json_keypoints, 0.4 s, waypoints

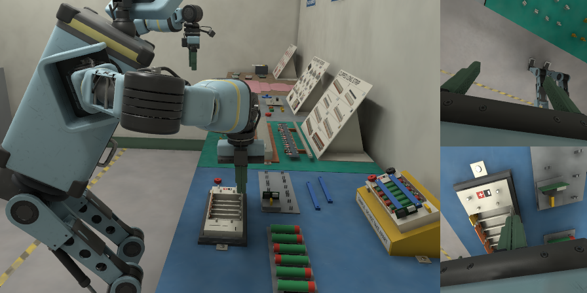R 415 -328 860, 5 -2 -100, 97 -22 5, 0. L 365 446 1071, 0 0 -100, 0 -100 0, 110. Base. Camera 220 -1155 1257, 16 93 -32, 99 -16 2
{"right": {"points": [409.5, -325.8, 979.4, 405.2, -325.5, 859.1, 424.7, -330.0, 860.0]}, "left": {"points": [365.0, 446.2, 1191.1, 364.9, 381.3, 1071.0, 364.9, 511.3, 1071.1]}, "base": [0.0, 0.0, 0.000]}

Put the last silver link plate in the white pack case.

{"right": {"points": [415.2, -326.8, 968.8, 405.8, -325.2, 848.8, 425.3, -329.8, 848.9]}, "left": {"points": [365.1, 446.2, 1191.1, 364.9, 381.2, 1071.1, 364.9, 511.2, 1071.2]}, "base": [0.0, -0.2, 0.000]}
